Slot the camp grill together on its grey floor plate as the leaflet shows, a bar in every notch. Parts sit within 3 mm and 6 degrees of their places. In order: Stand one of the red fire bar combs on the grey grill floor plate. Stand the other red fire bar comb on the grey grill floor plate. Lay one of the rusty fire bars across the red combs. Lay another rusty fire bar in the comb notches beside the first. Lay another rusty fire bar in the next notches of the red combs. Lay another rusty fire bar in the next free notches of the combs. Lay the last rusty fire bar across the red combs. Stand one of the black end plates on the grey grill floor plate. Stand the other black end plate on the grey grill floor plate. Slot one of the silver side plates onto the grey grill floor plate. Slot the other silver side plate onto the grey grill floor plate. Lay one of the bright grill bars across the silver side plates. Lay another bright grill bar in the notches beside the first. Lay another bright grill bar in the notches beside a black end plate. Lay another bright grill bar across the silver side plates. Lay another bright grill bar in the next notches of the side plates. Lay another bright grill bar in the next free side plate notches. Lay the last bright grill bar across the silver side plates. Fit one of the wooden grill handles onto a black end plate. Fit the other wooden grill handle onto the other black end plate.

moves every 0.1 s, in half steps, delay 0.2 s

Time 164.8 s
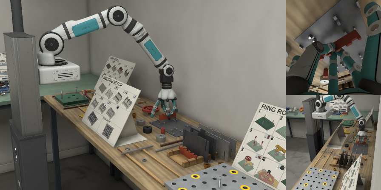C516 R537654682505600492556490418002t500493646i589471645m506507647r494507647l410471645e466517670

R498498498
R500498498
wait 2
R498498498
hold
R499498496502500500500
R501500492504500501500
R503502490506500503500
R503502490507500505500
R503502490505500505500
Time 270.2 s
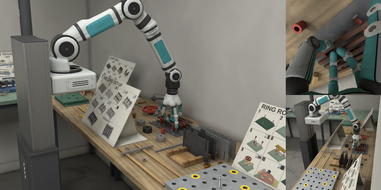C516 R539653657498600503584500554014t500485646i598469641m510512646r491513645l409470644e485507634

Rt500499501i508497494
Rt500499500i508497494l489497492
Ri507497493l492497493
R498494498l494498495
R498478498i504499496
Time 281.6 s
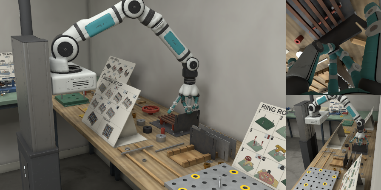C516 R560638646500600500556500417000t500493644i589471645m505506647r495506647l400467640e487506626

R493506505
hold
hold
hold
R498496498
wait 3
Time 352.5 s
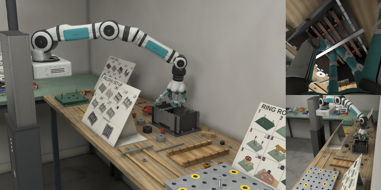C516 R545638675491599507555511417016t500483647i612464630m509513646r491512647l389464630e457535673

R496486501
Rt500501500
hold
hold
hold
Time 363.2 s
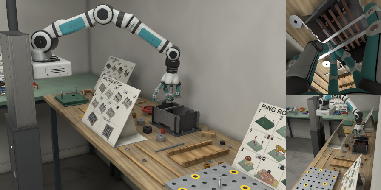C516 R538627673495600508556510418004t500491646i589471645m506509646r494509646l411471645e452516673

R499540508
R498522498
hold
hold
hold
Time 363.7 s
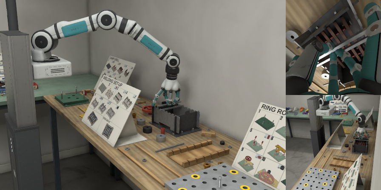C516 R538637679495599509556510418004t500491646i589471645m506509646r494509646l411471645e454522674

R496504501498498498500
R494510503496498499500
R494514503
R496512502
R498508500
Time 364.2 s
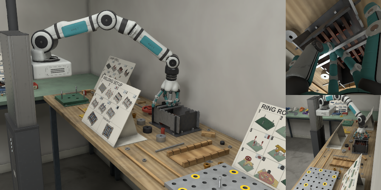C516 R538640679496600507556509418004t500491646i589471645m506509646r494509646l411471645e454523675

hold
hold
R498496500500500500500
R498492500
R498492500
R496494499
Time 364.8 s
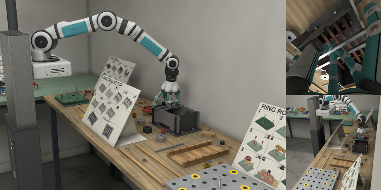C516 R538640679496600507556508418004t500491646i589471645m506509646r494509646l411471645e454523675

R496502499
R498508500500502498500
R498506500
hold
hold
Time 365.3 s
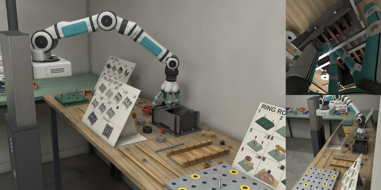C516 R538640679497600507556508417004t500491646i589471645m506508645r494508646l411471645e454523675

R498496500m490482486r510481486
R498492500
R498492500502500500500
R496494499502500498500
R496502499
R498506500
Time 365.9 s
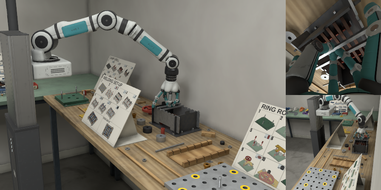C516 R538640679497600508556508417004t500491646i589471645m506509645r494508646l411471645e454522675

R498506500
hold
hold
R498498500502500500500
R498492500
R498492500
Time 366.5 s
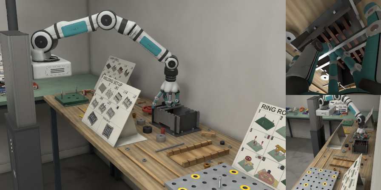C516 R538640679498600508556508417004t500491646i589471645m506508645r494508646l411471645e454522675

hold
R496502501
R498508500
hold
hold
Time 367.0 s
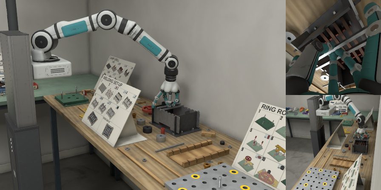C516 R538640679498600508556508417004t500491646i589471645m506508645r494508646l411471645e454522675

Rt500518488m492486490r508485490
R498502500t500506496m497495497r503495497
Rt500499500m500501500r500501500
R496500501r500501500
R496500501m501501500r499501500
R498498498t500500499m501501500r499501500
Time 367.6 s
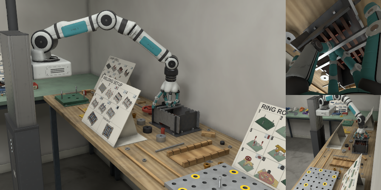C516 R538640679498600508556508417006t500488647i589471645m507509646r493508646l411471645e454522675

R498498498t500499499i503499499m501502500r499502500l497499499
R498496498t500499499r499502500
R498492498m501502500
R498488498
R496486501
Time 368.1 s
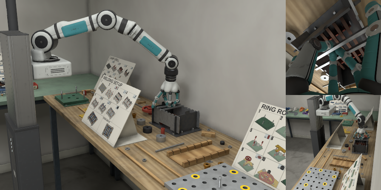C516 R538639679498600508556508417011t500486646i592470644m508511645r492510646l409470644e454522675

R496486501i507498496m500500501l493498496
Rt500499501i513496492l487496492
R498496500i513496492r500500501l485495490
Ri512496491l487496491
Ri509497493r500501500l492497493
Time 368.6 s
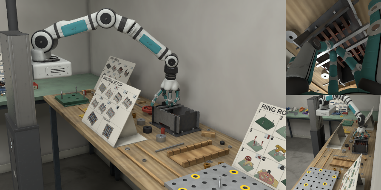C516 R538637679498600508556508417012t500486647i603466637m508511646r492511646l397466637e453520675

R498496500i504499496l495498496
R498480500i504499496
R494460503t500498500i503499497m501502500r499501500l496499496
R476450515500502498500l497500497
R456454532t500499500l498500498
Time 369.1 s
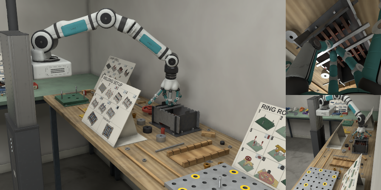C516 R538634679498600508556508417013t500485647i612464630m508511646r492512646l389464631e452517675

R434470549l497499497
R419488561498500500500
R414496565
R413498563
R415498563
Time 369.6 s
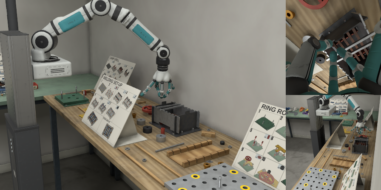C516 R520627693499600507555507417016t500484647i613464629m509513646r491512646l389464631e442500682

R415498563
R413496563498502500500
R413496563
R415498563
R415498561
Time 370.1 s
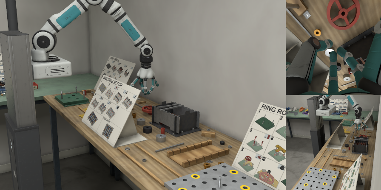C516 R498627710499600506554505416016t500484647i613464629m509513646r491512646l388464630e432488691

R415498561
R415498561
R415498563500500500500
R415498563
R415498563
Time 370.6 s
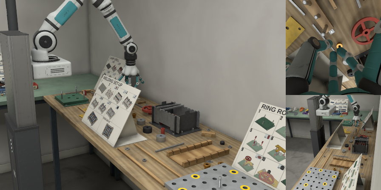C516 R475627728499600506554505416016t500484647i613464629m509513646r491512646l388464630e421482700

R417498563498502502500
R420496567
R420498569
R422498568
R424498568500500500500
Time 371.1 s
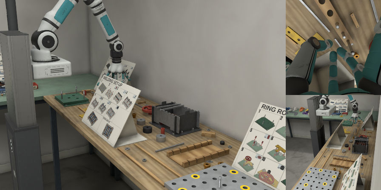C516 R455627745499600504554504416016t500484647i613464629m509513646r491512646l388464630e410479709

R424496570
R424498572
R427498574
R431498575500502500500
R433496577
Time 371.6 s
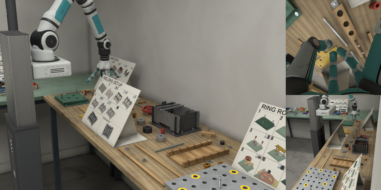C516 R432627768500600503554503416016t500484647i613464629m509513646r491512646l388464630e400479719

R431496577
R431498579500500502500
R433498579
R435498579500500500500
R435496579500500500500
